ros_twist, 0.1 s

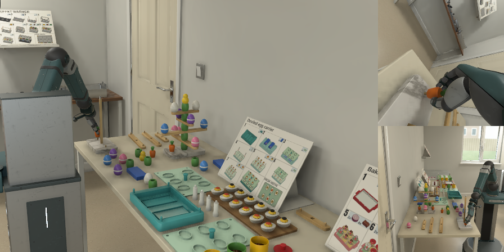R 558 -366 74, -4 -42 -91, 99 -11 0, 24, tips 16 26 124, 22 66 125, 4 65 125. Base. Camera -1670 151 745, 87 -42 -27, -43 -90 3

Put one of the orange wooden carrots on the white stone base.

twist: {linear: {x: -0.001, y: 0.000, z: -0.040}, angular: {x: 0.00, y: 0.00, z: 0.00}}
gripper: {position: 0.010}
thumb: {thumb_x: 0.000, thumb_y: 0.000, thumb_z: 0.000}
index: {index_x: 0.000, index_y: 0.000, index_z: 0.000}
middle: {middle_x: 0.000, middle_y: 0.000, middle_z: 0.000}
cmd_vel: {linear: {x: 0.000, y: 0.000}, angular: {z: 0.00}}
